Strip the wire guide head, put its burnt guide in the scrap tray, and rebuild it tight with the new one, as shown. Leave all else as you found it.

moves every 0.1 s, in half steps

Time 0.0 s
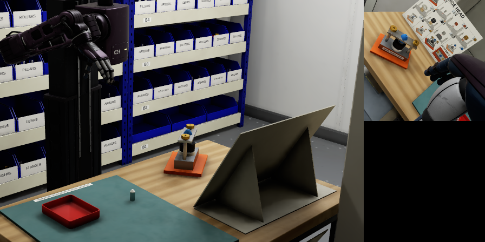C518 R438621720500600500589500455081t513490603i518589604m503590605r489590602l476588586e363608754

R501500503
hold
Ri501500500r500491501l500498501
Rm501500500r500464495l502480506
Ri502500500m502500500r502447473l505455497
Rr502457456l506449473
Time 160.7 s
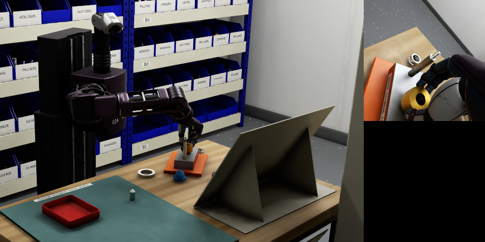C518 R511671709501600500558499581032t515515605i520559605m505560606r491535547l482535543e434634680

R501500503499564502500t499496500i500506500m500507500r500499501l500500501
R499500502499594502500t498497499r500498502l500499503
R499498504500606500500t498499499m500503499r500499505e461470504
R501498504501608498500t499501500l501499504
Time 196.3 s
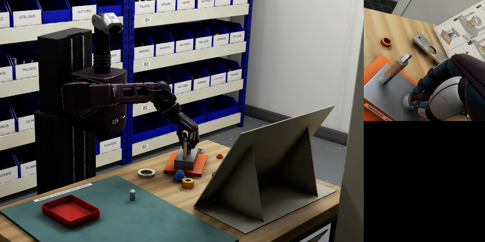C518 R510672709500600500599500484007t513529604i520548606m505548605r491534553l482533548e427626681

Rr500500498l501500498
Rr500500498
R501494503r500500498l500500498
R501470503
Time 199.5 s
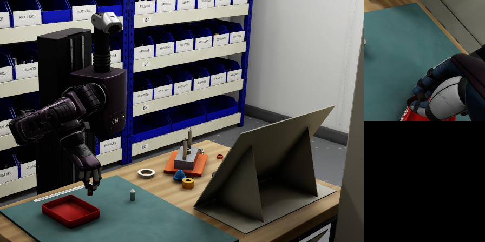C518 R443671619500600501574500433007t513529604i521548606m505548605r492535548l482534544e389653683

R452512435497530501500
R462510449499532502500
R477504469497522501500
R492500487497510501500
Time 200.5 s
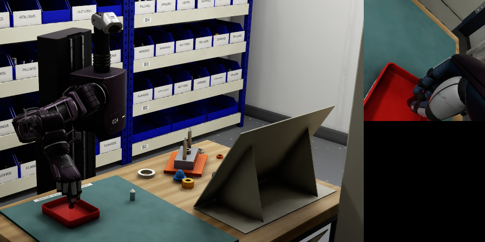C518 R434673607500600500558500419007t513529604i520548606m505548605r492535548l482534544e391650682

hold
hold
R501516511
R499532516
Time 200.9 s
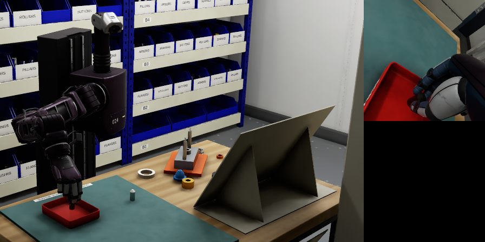C518 R435676608499600500558500419007t513529604i521548606m505548605r492535548l482534544e391651682

R497534514
R497524508
R501514504501500498500t502509497r500501499l500501499
R501504503
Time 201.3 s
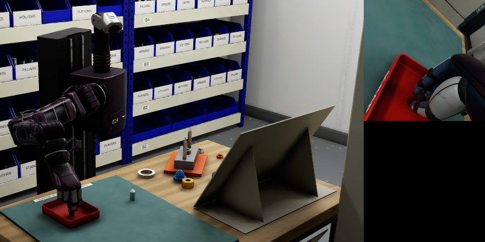C518 R434680610500600500558500419006t514528604i520548606m505548605r492535547l482534543e388654683

hold
hold
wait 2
Rt500505499i499497499m500498499
Rt499500500i500499500m500499500
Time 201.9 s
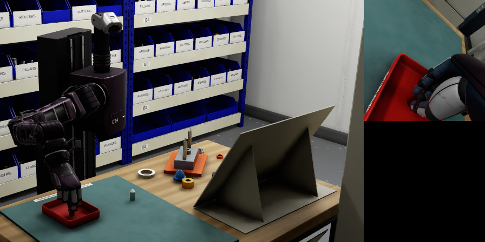C518 R434680610500600500558500419007t514528604i520548606m505547605r492536547l482535543e388654683

Rt500498500i500502500m500502500
Rt500496500i500504500m500505500
Rt500491500i500512500m500512500r500500501l500500501
Rt500491500i500511500m500511500r500497503l501498502
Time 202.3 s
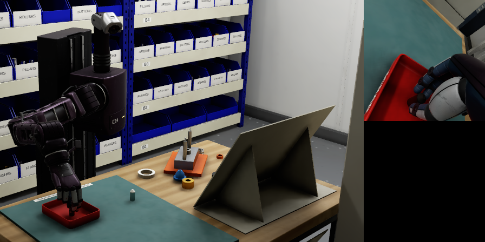C518 R434680609500600500558500419017t514523605i521553606m505553605r492536547l482535543e388654683

Rt499496500i499507500m500506500r500499505l500498504
Rr500499503l500499503
Rr500500502l500500502
Rr500500502l500501503
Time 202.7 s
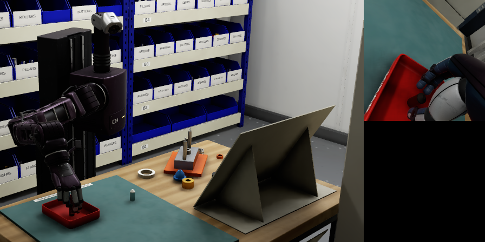C518 R434680609500600500558500419028t513519605i520560606m505559605r492534552l482533547e388654683

hold
Ri500499500r500500502l500500501
R501482503500494500500r500500502l500500501
R503454503500482500500
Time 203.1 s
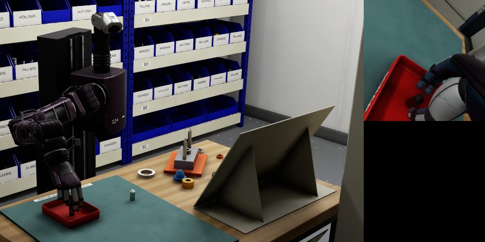C518 R434678609500600500561500420027t513519605i520559606m505559605r492534554l482534549e388653683

R520436515500470500500r500500502l501499501
R546434532499462502500
R568454548499458502500
R582484559500458500500
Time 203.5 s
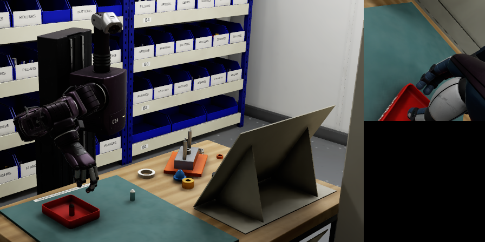C518 R444667617500600500580500440027t513519605i520559606m505559605r492534556l482533550e393649681

R589508563500458500500
R592518565500458500500
R589518563503458499500
R582516559503458499500
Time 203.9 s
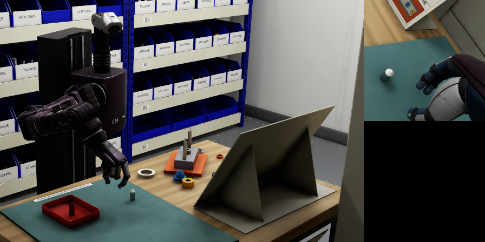C518 R462670630500600500594500466027t513519605i520559606m505559605r492534556l482533550e396648680

R570514551501462498500
R558512542501472498500
R539508530500484500500
R518502515
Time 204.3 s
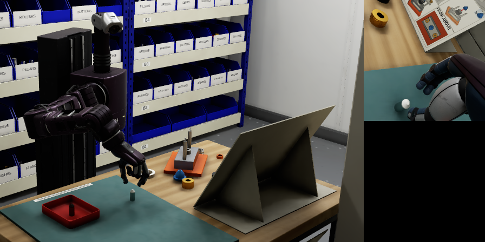C518 R473672637500600500599500484027t513519605i520559606m505559605r492534556l482533550e400646679

R504500506
hold
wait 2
R499522504t500506500i500494500m500495500
R497542503
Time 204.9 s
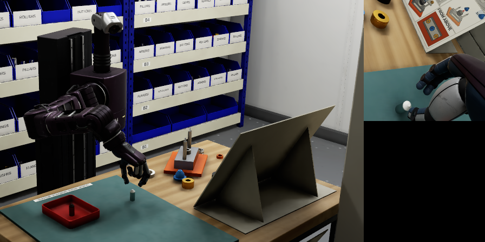C518 R473674637500600500599500484025t513520605i520558606m505558605r492534556l482533550e400647679

R497544503t500506500i500493500m500495500
R499532504t500505500i500493500m500495500
R499516502t500505500i500493500m500495500
Rt500505500i500493500m500495500
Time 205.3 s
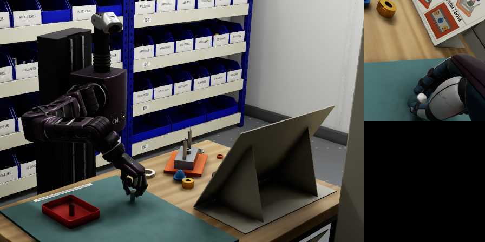C518 R472681637500600500599500484010t513527605i520549606m505551605r492534556l482533550e398649680

R499498502501500498500t500502500i500493499m500495500
R501498503t500503499i500496499m500499500
Rt501508497i499496498m500498498r500500499
Rt501513496i499496498m500497498r500500497l500500498
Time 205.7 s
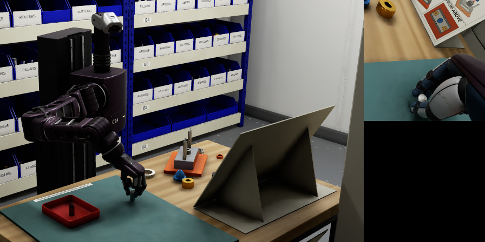C518 R472681637501600500599500484007t512528605i520545606m505549606r492534556l482533550e398649680

hold
Rt501510497m500495498l501500498
Ri498495498r500500498l501500498
Rm499494497r500500498
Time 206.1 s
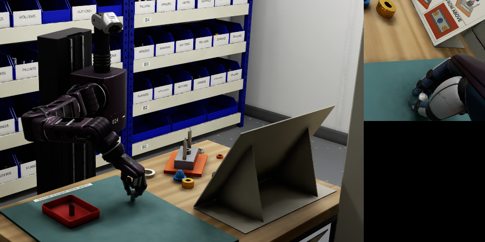C518 R472681637500600500599500484006t513529604i521545606m506550606r492534553l483533547e398649680

hold
Rr500500498l500500498
R499494502
R503474505
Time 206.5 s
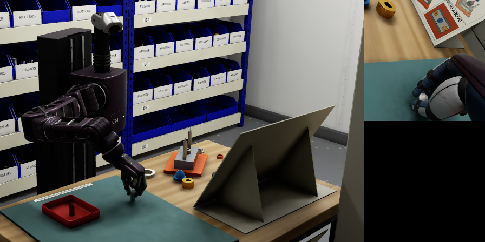C518 R472681637500600500599500484006t512529604i520545606m505549605r492533550l483533545e398649680

R506448513r500501498l500501499
R520432536
R532428561
R544442582
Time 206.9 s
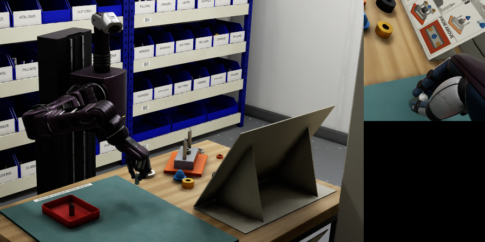C518 R476668644501600500599499483006t512529604i520545606m505549605r492534549l482534544e400646679

R552458596r499501499l500501499
R555468601
R556470603
R556472603
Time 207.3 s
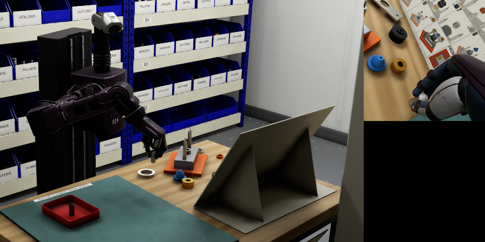C518 R487661664500600500599500483006t512529604i520545606m505549605r491535548l482535543e404644678

R554472602e539470496
R554470602e547460499
R556470603e552456501
R554472602e557448506
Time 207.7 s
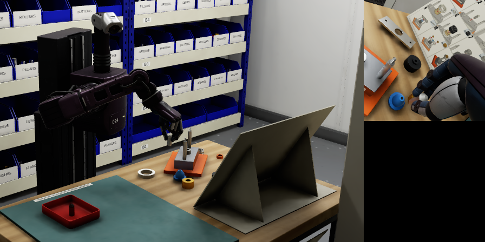C518 R498655685500600500599500483006t512529604i520545606m505549605r491535548l482535543e414636678

R554474602e554434514
R552490597e552434520
R548512590
R532542561
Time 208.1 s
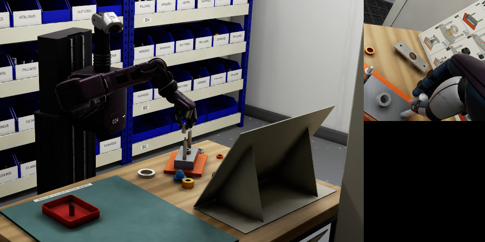C518 R508653706500600500599500483005t512529604i520545606m505549605r491535548l482535543e425624682

R516564533
R504566512
R501552504
R499528502
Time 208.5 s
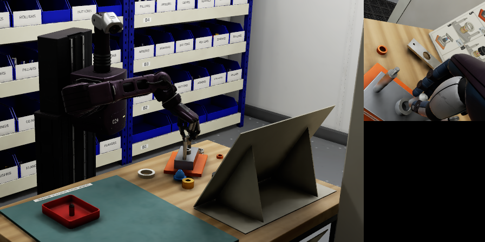C518 R511665710500600500599500483006t512529604i520545606m505549605r491535548l482535543e428627681

hold
R499500502
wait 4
R499500502
hold
hold
hold
R499500502
R499504502
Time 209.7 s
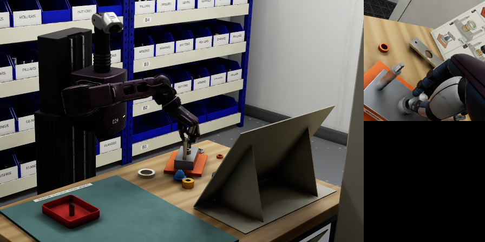C518 R510667710500600500599500484005t512529604i520545606m505549605r491535548l482535543e428628680

R499508504
R499508504499500502500
R501508503
R501510503
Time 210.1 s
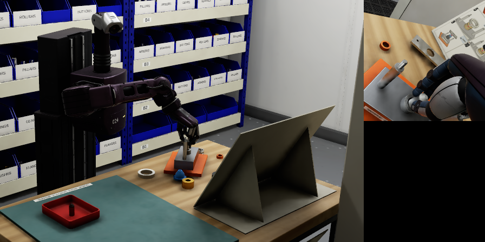C518 R510669710500600500599500483005t512529604i520545606m505549605r491535548l482535543e428629680

R499510502
R499510502
R499508502
R499510504
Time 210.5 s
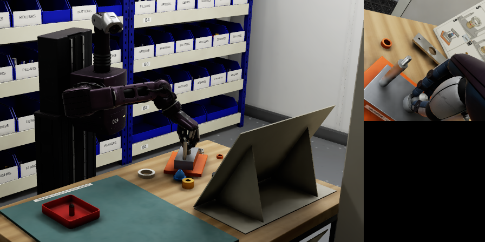C518 R510671710500600500599500484005t513529604i520545606m505549605r491535548l482535543e428630680

hold
R499504502
hold
hold
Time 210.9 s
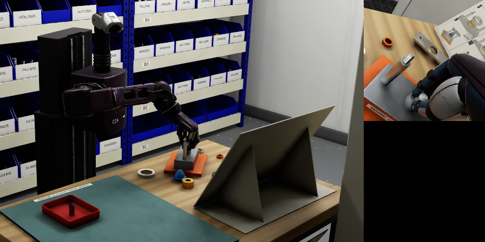C518 R510672710500600500599500484005t512529604i520545606m505549605r491535548l482535543e428630680

Rt500505499i499498499m500497499
Rt499500500i500499500m500499500
Rt500498500i500502500m500502500
Rt500496500i500504500m500504500
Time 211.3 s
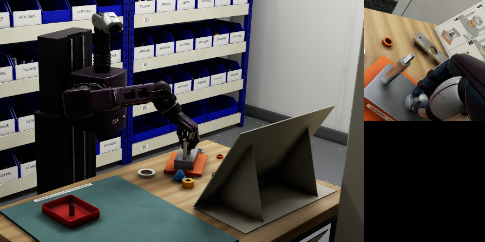C518 R510672710500600500599500484008t512527605i520546606m505550605r491535548l482535543e428630680

Rt501490500i501515500m500511500r500500501l500500501
Rt501485500i500522499m500519500r500500503l500499503
R501498503t500488500i500524498m500513500r500499503
R501498503i499510500m501505500r500499505l501498503
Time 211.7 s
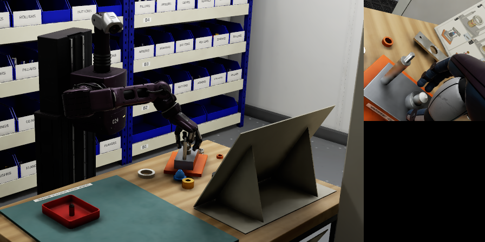C518 R510672710500600500599500483039t513515605i520566605m505567605r491535550l482534546e428630680

Ri500500501r500499504l501498503
Ri500496501r500500504
Rr500500502
hold
